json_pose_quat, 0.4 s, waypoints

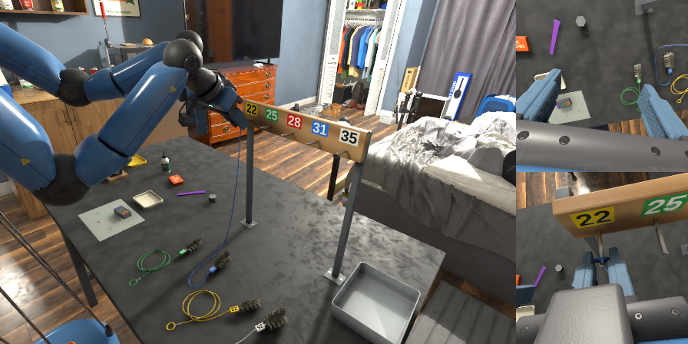R 637 -225 385, 69 11 -72, 16 -99 0, 19. L 609 -46 331, 2 -4 -100, -24 -97 3, 94. Camera 226 -803 617, 56 68 -47, 78 -63 3
{"right": {"position": [0.637, -0.225, 0.385], "rotation": [0.030, -0.925, -0.072, -0.373], "gripper": 0.019}, "left": {"position": [0.609, -0.046, 0.331], "rotation": [0.018, 0.992, -0.122, 0.014], "gripper": 0.094}}

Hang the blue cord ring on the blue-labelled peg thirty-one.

{"right": {"position": [0.609, -0.240, 0.400], "gripper": 0.000}}
